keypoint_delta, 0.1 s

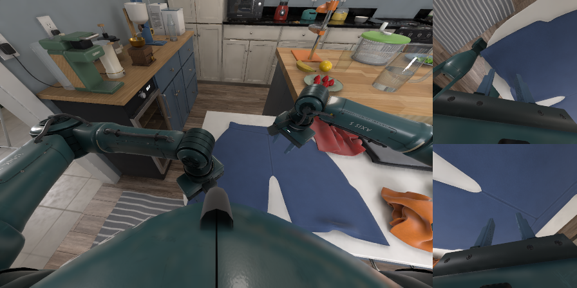R 240 402 346, 3 99 16, -57 -11 81, 46. L -37 420 176, 0 100 0, 77 0 64, 42. Base. Head 0 49. Camera 1315, 0 75 66, 100 0 0

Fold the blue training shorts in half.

R475503534509499515495498503 L491504503505500493495500507 B500500500
